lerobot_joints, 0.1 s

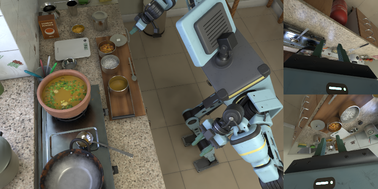R joints 42 123 9 129 92 -77 86, 429 -438 1053, 44 -36 -82, 67 74 3, 33. L joints 133 72 -53 134 91 -110 68, 411 342 1089, 56 11 -82, -18 98 0, 44. Torso joints 323. Base. Camera 820 701 2157, -21 -53 -82, -94 34 3
{"right_j1.pos": 41.7, "right_j2.pos": 123.0, "right_j3.pos": 9.1, "right_j4.pos": 129.2, "right_j5.pos": 92.4, "right_j6.pos": -76.7, "right_j7.pos": 85.6, "right_grip.pos": 30, "left_j1.pos": 132.6, "left_j2.pos": 72.2, "left_j3.pos": -52.8, "left_j4.pos": 134.1, "left_j5.pos": 91.3, "left_j6.pos": -110.3, "left_j7.pos": 67.6, "left_grip.pos": 40, "t1.pos": 322.9, "forward.pos": 0.0, "left.pos": 0.0, "turn_left.pos": 0.0}

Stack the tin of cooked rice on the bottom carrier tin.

{"right_j1.pos": 45.5, "right_j2.pos": 120.1, "right_j3.pos": 5.3, "right_j4.pos": 127.4, "right_j5.pos": 92.7, "right_j6.pos": -78.1, "right_j7.pos": 85.0, "right_grip.pos": 30, "left_j1.pos": 132.6, "left_j2.pos": 72.2, "left_j3.pos": -52.8, "left_j4.pos": 134.1, "left_j5.pos": 91.3, "left_j6.pos": -110.4, "left_j7.pos": 67.6, "left_grip.pos": 40, "t1.pos": 322.8, "forward.pos": 0.0, "left.pos": 0.2, "turn_left.pos": 0.0}
